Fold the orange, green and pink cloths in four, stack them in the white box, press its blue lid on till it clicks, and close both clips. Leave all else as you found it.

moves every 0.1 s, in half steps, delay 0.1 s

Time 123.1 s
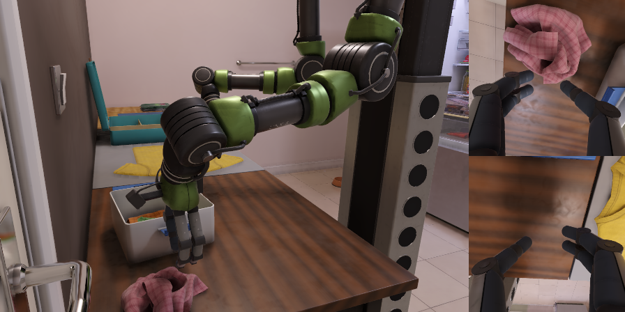C516 R485576523500600500451500587042t500470646i512529647m488529647e562511533 L478582380500600500451500587037t500528645i512474646m488474646e557506411

hold
hold
hold
hold
hold
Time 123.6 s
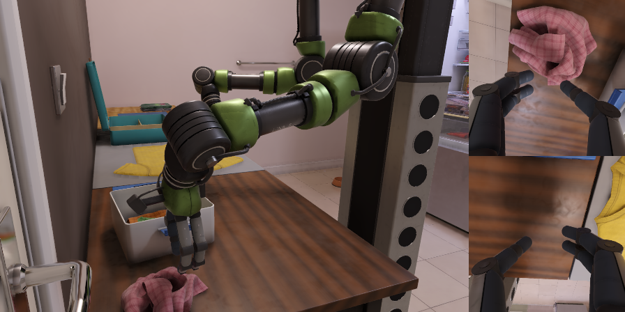C516 R485576523500600500451500587042t500470646i512529647m488529647e562511533 L479582379500600500451500587037t500528645i512474646m488474646e557506410

hold
hold
L501498503
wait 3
L503506517500484500500t500496500i500503500m500503500
L505514532500466500500t500494499i500504499m500504499
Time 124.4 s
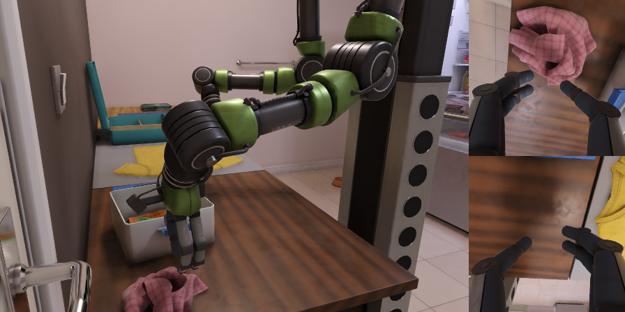C516 R485576523500600500451500587042t500470646i512529647m488529647e562511533 L479582380500600500451500587037t500528645i512474646m488474646e558506411

L507522551500448500500t500498500i500503500m500503500
L507530561499440502500t500494498i500505499m500505499
L506552555499446502500t500487496i500510498m500510498
L505572542499458502500t500498500i500501500m500501500
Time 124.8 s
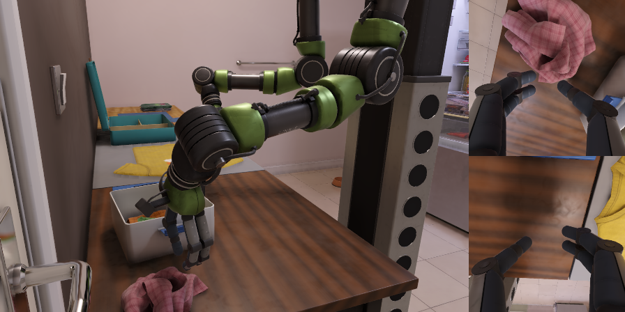C516 R485576523500600500451500587042t500470646i512529647m488529647e562511533 L479587387500600500429500570026t500521644i512478646m488479646e565509418

L504576522500476500500t500505502i500497501m500497501
L503570509500488500500
L502556501
L502544501
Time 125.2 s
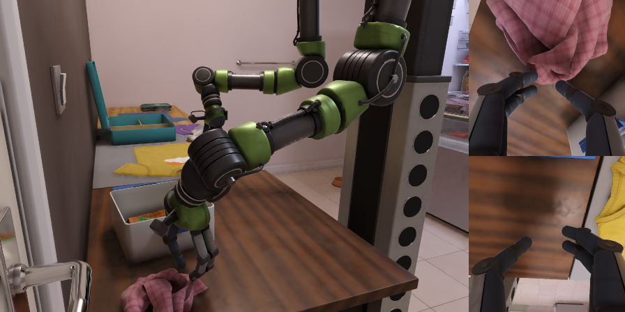C516 R485576524500600500451500587042t500470646i512529647m488529647e562511533 L480598391501600500420500559027t500523645i512478646m488478646e564509418

L503526502
L503512502
hold
hold
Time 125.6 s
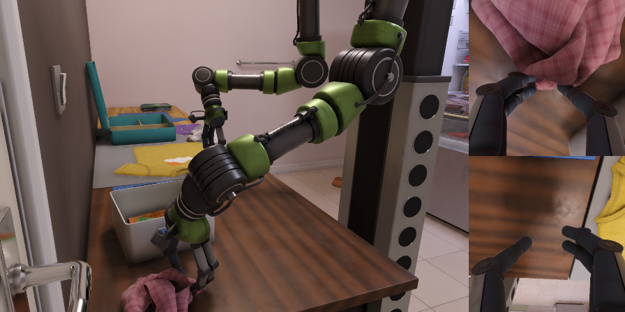C516 R485576524500600500451500587042t500470646i512529647m488529647e562511533 L480602391500600500419500559028t500523645i512478646m488478646e562509417

Li500498501
Lt500501500m500499500
Rt500501500i500499500m500499500 Lt500496500i500503501m500504500
hold
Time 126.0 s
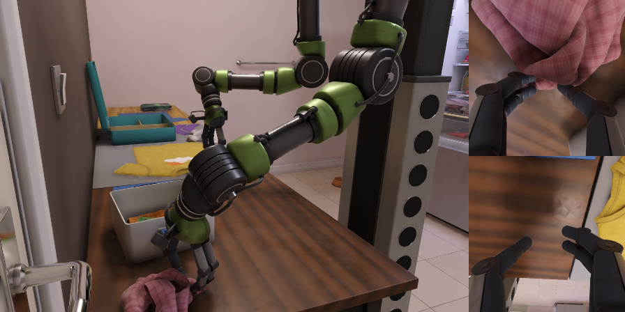C516 R485576524500600500451500587042t500470646i512529647m488529647e562511533 L480602391500600500419500559028t500523645i512478646m488478646e562509417

Lt500496500
Lt500496500i500503501m500504500
Lt500496500i500503501m500504500
Lt500496500i500503501m500504500
